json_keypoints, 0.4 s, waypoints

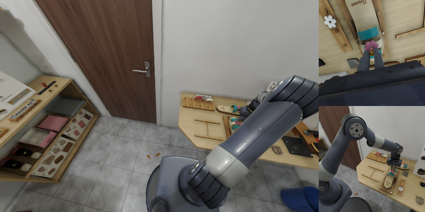R 483 -330 110, 0 0 -100, 2 100 0, 14. Base. Camera 15 165 760, 60 11 -79, 17 -99 0
{"arm": {"points": [482.7, -330.1, 229.8, 482.3, -347.1, 109.9, 483.0, -313.4, 109.8]}, "base": [0.0, 0.0, 0.000]}

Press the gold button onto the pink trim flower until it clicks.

{"arm": {"points": [476.3, -330.4, 215.9, 476.2, -339.9, 95.8, 476.5, -319.9, 95.9]}}
